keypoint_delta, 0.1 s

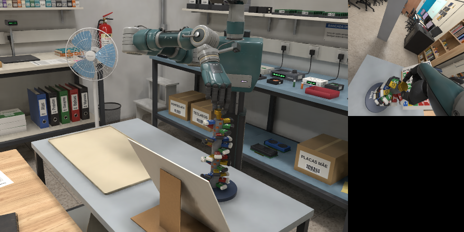R 144 324 1002, 0 100 0, 30 0 -95, 11, tips 10 29 124, 19 65 125, 7 44 69, -10 42 62, -22 41 56. Base. Camera 1457, 1 33 94, 100 -2 0

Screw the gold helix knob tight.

R500501500503499490497499511t509514496i499487496m500500499r500500499l500500500 B500500500
